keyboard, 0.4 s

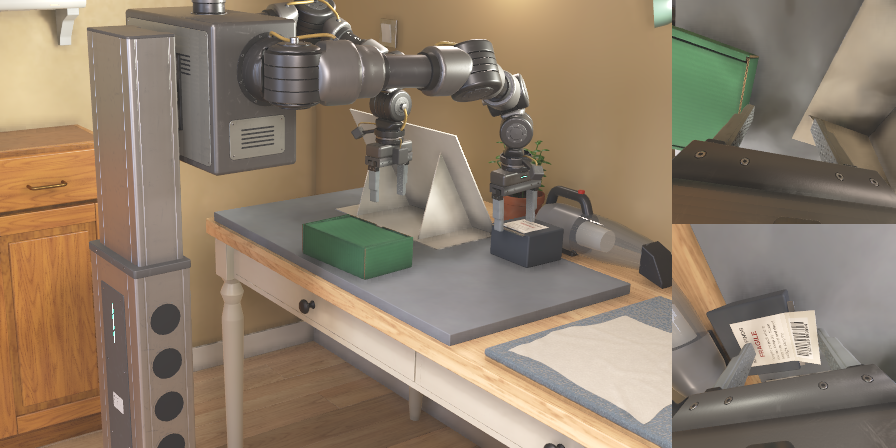R 405 616 2049, 6 100 4, -83 7 -56, 85. L 128 586 2161, 0 100 0, 72 0 70, 80. Base. Camera 733, 0 29 96, 100 -1 0

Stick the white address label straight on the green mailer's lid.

R> d9 r7 w6
